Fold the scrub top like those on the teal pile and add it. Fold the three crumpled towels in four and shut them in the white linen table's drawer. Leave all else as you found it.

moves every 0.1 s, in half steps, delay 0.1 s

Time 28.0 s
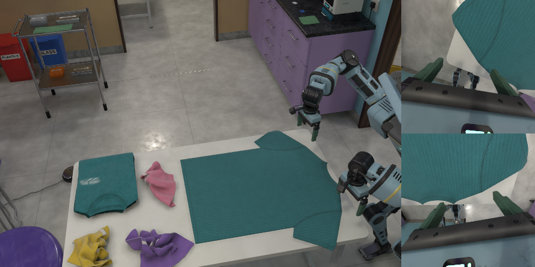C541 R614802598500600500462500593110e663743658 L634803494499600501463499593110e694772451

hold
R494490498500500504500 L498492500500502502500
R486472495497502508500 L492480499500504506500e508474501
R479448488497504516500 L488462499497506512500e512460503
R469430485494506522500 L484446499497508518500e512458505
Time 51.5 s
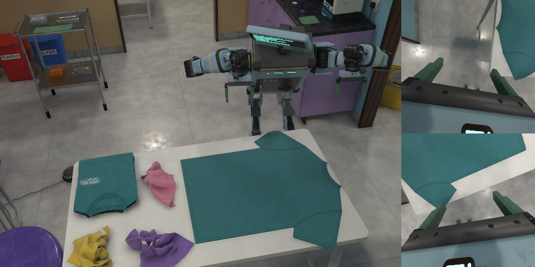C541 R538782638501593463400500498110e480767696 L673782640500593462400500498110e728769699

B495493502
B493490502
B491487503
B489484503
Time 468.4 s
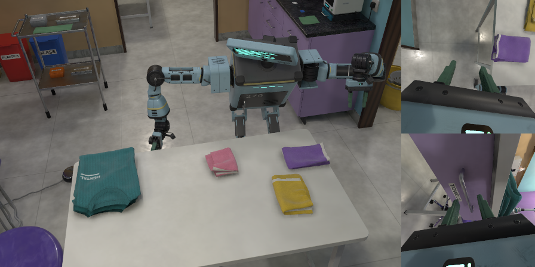C541 R420862625481520404504402479042e429775693 L677785624499593462400500502055e719779690

R500502496500500500503
hold
R500500500500500500495
hold
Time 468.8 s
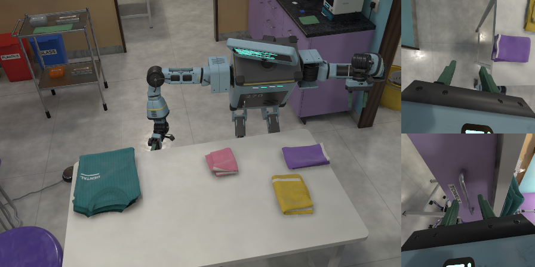C541 R420863624482520404504402479045e429776693 L677785624499593462400500502055e719779690

hold
R498500494
R497502488
R496504480
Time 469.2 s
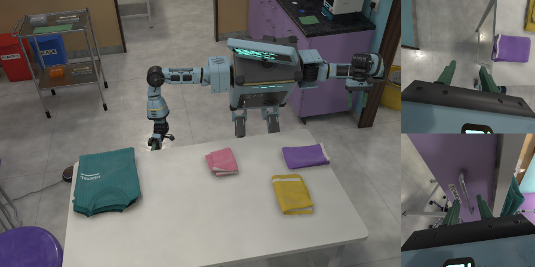C541 R420863623482520404504402479040e429776693 L676785624499593462400500502055e719779690

R496506474500500500496
R494506469
R492506469
R494508469
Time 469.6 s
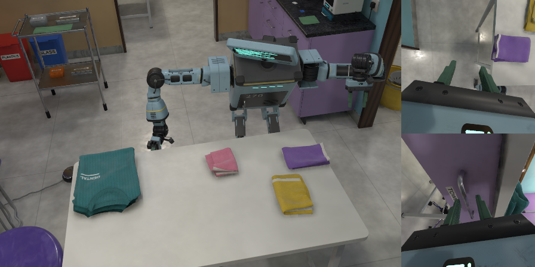C541 R419864618482519404504402479036e429779693 L676785624499593462400500502055e719779690

R494506471
R496504476
R497504484500500500503
R499502492
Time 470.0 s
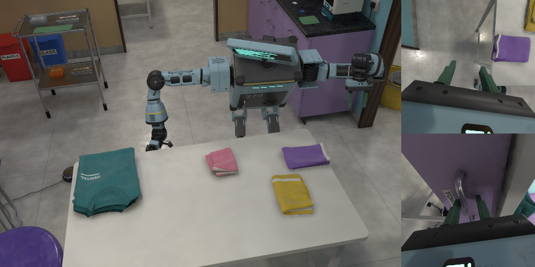C541 R418865612482520404504402479036e428782692 L676785624499593462400500502055e719779690

R498500494500500500496
hold
hold
R498500496500502500505
hold
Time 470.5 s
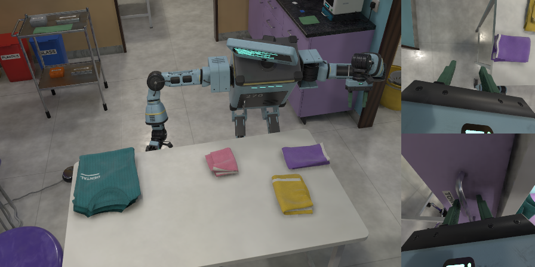C541 R418865611482519404504402480038e428782692 L676785624499593462400500502055e719779690

R498502496502500498500
hold
hold
R498500496502500500483
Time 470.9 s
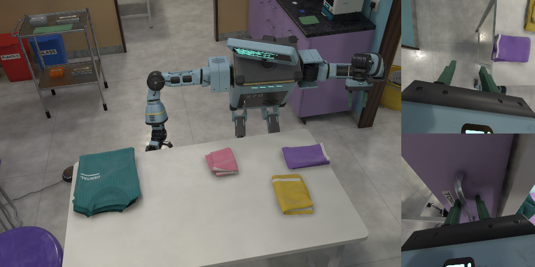C541 R418865611482519404503402480033e428782692 L677785624499593462400500502055e719779690

hold
hold
hold
hold
R500496498498500502483
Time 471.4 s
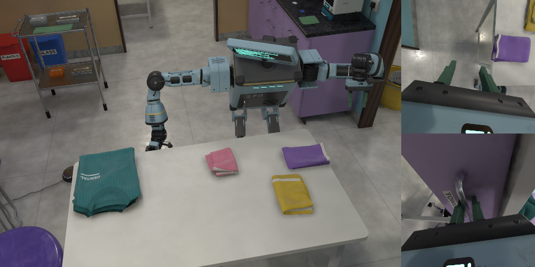C541 R418866611482521404503402479017e428782692 L676785624499593462400500502055e719779690

hold
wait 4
R500492498
R500494500
R498498506
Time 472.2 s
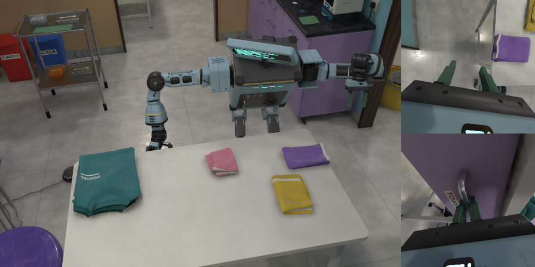C541 R418867611482521404503402479010e428783692 L676785624499593462400500502055e719779690

R497500512
R496502526
R495502536
R495502540
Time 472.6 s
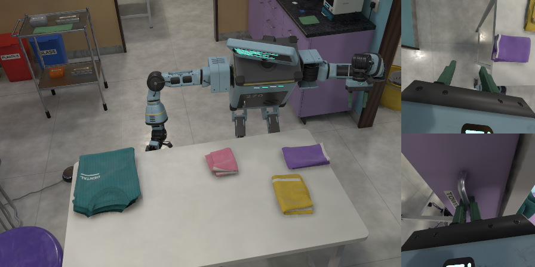C541 R417867614482520404503402480010e428783692 L677785624499593462400500502055e719779691

R495502540
R495502538
R495502536
R496502530
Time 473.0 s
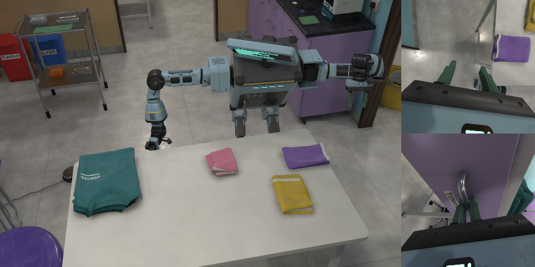C541 R416867621482519404503402480010e428781692 L676785624499593462400500502055e719779690

R498502522
R499502512
hold
hold
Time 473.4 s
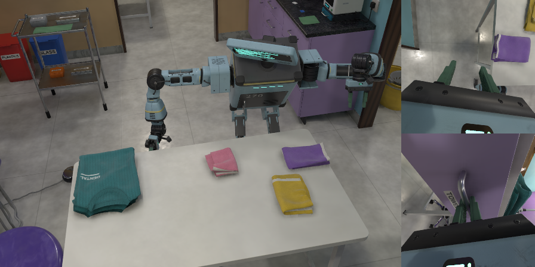C541 R415867625482519404503402480010e428780693 L677785624499593462400500502055e719779690

R499502516
R496502530
R494502546
R494502554
R493500560
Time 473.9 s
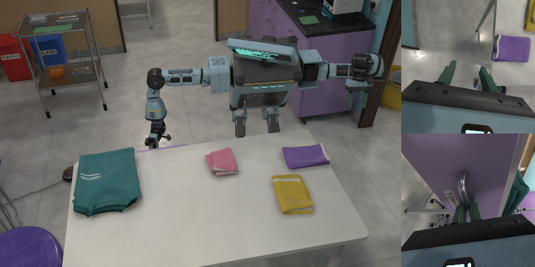C541 R414867630482519404503402480010e429779693 L677785624499593462400500502055e719779691

R493500560
R493500560
R493500560
R493500560
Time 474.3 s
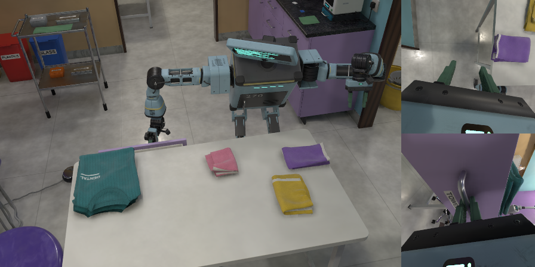C541 R412867642482519404503402480010e429779693 L676785624499593462400500502055e719779690

R493500560
R495500562
R495500562
R495500560
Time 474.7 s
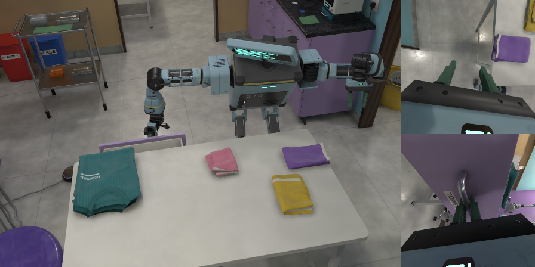C541 R410867655482519404503402480010e428780694 L676785624499593462400500502055e719779690

R495500558502500500500
R496500548
R499500536
R502500520
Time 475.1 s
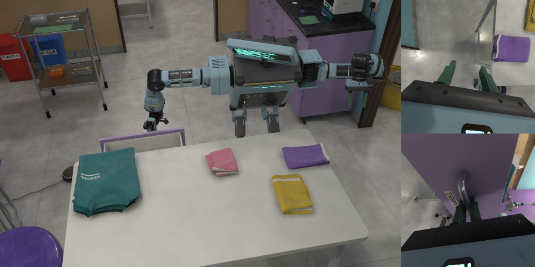C541 R408867666482520404503402479010e428783694 L676785624499593462400500502055e719779690

hold
hold
R503500508
R503500516
